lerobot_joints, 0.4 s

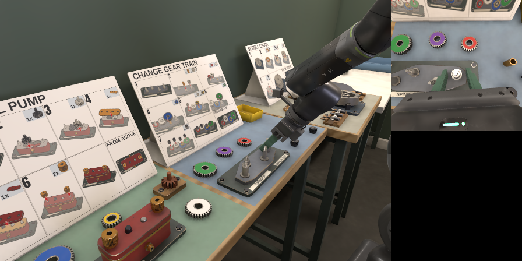R joints 21 21 106 41 31 113, 486 -133 44, 55 15 -82, 26 -97 0, 43. Torso joints 377. Camera 57 524 442, 69 -59 -42, -65 -76 -1
{"j1.pos": 20.5, "j2.pos": 21.0, "j3.pos": 105.5, "j4.pos": 41.0, "j5.pos": 30.6, "j6.pos": 112.8, "grip.pos": 39, "t1.pos": 377.0}

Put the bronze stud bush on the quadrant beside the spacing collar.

{"j1.pos": 20.5, "j2.pos": 20.2, "j3.pos": 105.4, "j4.pos": 40.0, "j5.pos": 31.2, "j6.pos": 114.0, "grip.pos": 39, "t1.pos": 377.1}
